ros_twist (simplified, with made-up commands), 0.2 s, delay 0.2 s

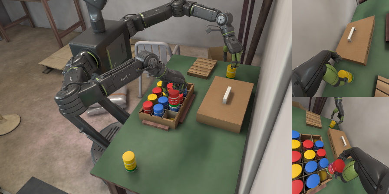R 457 -137 178, 0 0 -100, 71 71 0, 40, tips 15 19 124, 23 74 125, 6 74 125, -10 41 57, -22 41 51. L 617 250 115, 0 0 -100, -71 70 0, 59, tips 15 -10 125, 24 -84 126, 6 -84 125, -10 -41 66, -21 -39 60. Base. Camera 750 -857 821, -39 65 -65, 89 44 -10

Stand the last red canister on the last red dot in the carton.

right_twist: {linear: {x: -0.076, y: 0.212, z: -0.002}, angular: {x: 0.00, y: 0.00, z: 0.00}}
right_gripper: {position: 0.025}
right_thumb: {thumb_x: 0.000, thumb_y: 0.000, thumb_z: 0.000}
right_index: {index_x: 0.000, index_y: 0.000, index_z: 0.000}
right_middle: {middle_x: 0.000, middle_y: 0.000, middle_z: 0.000}
right_ring: {ring_x: 0.000, ring_y: 0.000, ring_z: 0.000}
right_little: {little_x: 0.000, little_y: 0.000, little_z: 0.000}
left_twist: {linear: {x: 0.013, y: 0.023, z: -0.026}, angular: {x: 0.00, y: 0.00, z: 0.00}}
left_gripper: {position: 0.059}
left_thumb: {thumb_x: 0.000, thumb_y: 0.000, thumb_z: 0.000}
left_index: {index_x: 0.000, index_y: 0.000, index_z: 0.000}
left_middle: {middle_x: 0.000, middle_y: 0.000, middle_z: 0.000}
left_ring: {ring_x: 0.000, ring_y: 0.000, ring_z: 0.000}
left_little: {little_x: 0.000, little_y: 0.000, little_z: 0.000}
cmd_vel: {linear: {x: 0.000, y: 0.000}, angular: {z: 0.00}}
